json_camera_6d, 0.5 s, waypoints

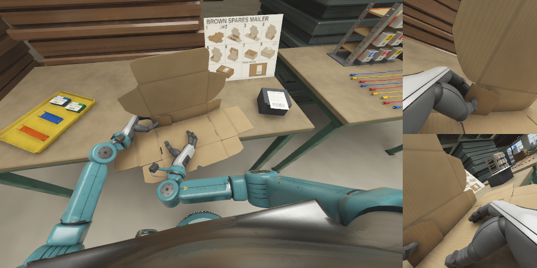R -98 22 567, -45 -54 71, 87 -46 19, 86, tips 23 -1 125, 22 98 125, 10 102 125. L -190 -47 575, 84 -8 54, 36 83 -43, 1, tips 16 -44 120, 21 -59 123, 4 -60 122. Base. Head -10 56. Camera 1310, 0 -56 -83
{"right": {"position": [-0.098, 0.022, 0.567], "rotation": [-0.229, -0.701, -0.675, 0.866, -0.464, 0.188], "gripper": 0.086, "thumb": [0.023, -0.001, 0.125], "index": [0.022, 0.098, 0.125], "middle": [0.010, 0.102, 0.125]}, "left": {"position": [-0.190, -0.047, 0.575], "rotation": [0.413, -0.553, -0.724, 0.359, 0.829, -0.428], "gripper": 0.001, "thumb": [0.016, -0.044, 0.120], "index": [0.021, -0.059, 0.123], "middle": [0.004, -0.060, 0.122]}, "base": [0.000, 0.000, 0.000], "head": [-0.183, 0.974]}

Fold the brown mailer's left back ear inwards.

{"right": {"position": [-0.098, 0.026, 0.576], "rotation": [-0.232, -0.709, -0.666, 0.865, -0.463, 0.192], "gripper": 0.086, "thumb": [0.015, -0.004, 0.125], "index": [0.021, 0.098, 0.125], "middle": [0.005, 0.098, 0.125]}, "left": {"position": [-0.182, -0.050, 0.581], "rotation": [0.421, -0.534, -0.733, 0.348, 0.842, -0.413], "gripper": 0.000, "thumb": [0.016, -0.046, 0.120], "index": [0.021, -0.053, 0.122], "middle": [0.004, -0.058, 0.123]}, "base": [0.000, 0.000, 0.000], "head": [-0.183, 0.974]}
